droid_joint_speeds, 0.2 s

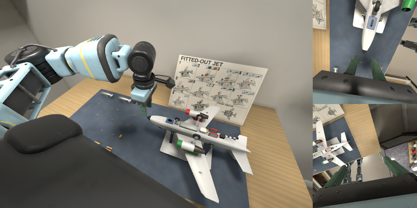R joints 142 56 -83 103 -65 115 -126, 421 -304 412, 0 0 -100, 0 -100 0, 110. L joints 112 52 -84 120 93 -95 -14, 425 225 193, -1 0 -100, -99 -14 1, 37. Torso joints 439. Base. Head 29 46. Camera 166 39 551, 61 33 -72, 48 -88 0

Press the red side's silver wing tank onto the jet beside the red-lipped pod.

[0.00, 0.00, 0.00, 0.00, 0.00, 0.00, 0.00, 0.00, -0.16, 0.57, 0.05, -0.28, -0.13, 0.06, -0.87, 0.67, 0.000, 0.000, 0.000, 0.00, 0.00, 0.00]
